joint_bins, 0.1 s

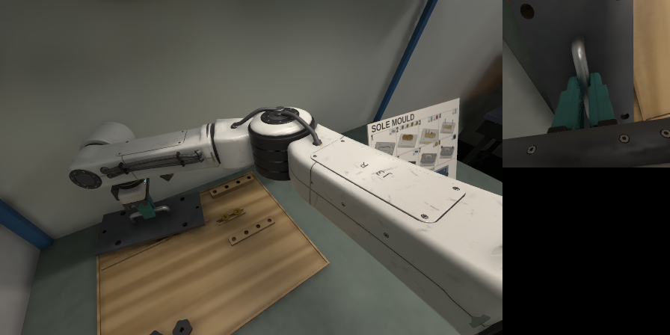R joints 12 82 -97 72 84 -81 -13, 945 191 80, 0 0 -100, -96 28 0, 12. Torso joints 464. Base. Head -35 42. Camera 511 147 541, 61 -42 -67, -57 -82 0

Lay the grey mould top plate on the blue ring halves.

139 131 129 147 129 125 135 0 128 128 128 128 128 128
